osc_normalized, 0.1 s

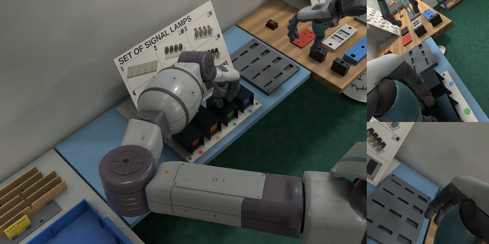R 592 -395 161, 0 0 -100, 100 -2 0, 62, tips 22 17 153, 30 99 154, 6 99 155. L 644 -47 95, 1 -1 -100, 0 100 -1, 19, tips 21 -38 154, 30 -78 155, 6 -77 155. Base. Camera 62 722 1173, 44 -44 -78, -71 -71 0

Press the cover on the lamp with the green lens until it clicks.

[0.000, 0.000, 0.000, 0.000, 0.000, 0.000, -0.04, 0.000, 0.000, 0.000, 0.000, 0.000, 0.000, 0.000, 0.000, 0.000, -0.001, -0.003, -0.018, 0.000, 0.000, 0.000, 0.69, 0.000, 0.000, 0.000, 0.000, 0.000, 0.000, 0.000, 0.000, 0.000, 0.000, 0.000, 0.000]
